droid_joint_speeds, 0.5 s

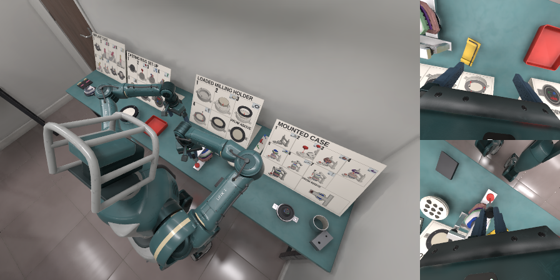R joints 106 4 -94 109 -76 82 -132, 303 61 145, 1 0 -100, -82 57 -1, 16. L joints 117 65 -110 116 102 -89 59, 396 291 158, 0 0 -100, -18 98 0, 110. Torso joints 380. Base. Camera 122 -375 947, 31 46 -83, 72 -69 -11

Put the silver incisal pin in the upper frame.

[0.01, 0.00, -0.04, 0.00, -0.01, -0.04, 0.30, 0.94, 0.00, 0.00, 0.00, 0.00, 0.00, 0.00, 0.00, 0.00, 0.000, 0.000, 0.000, 0.000]
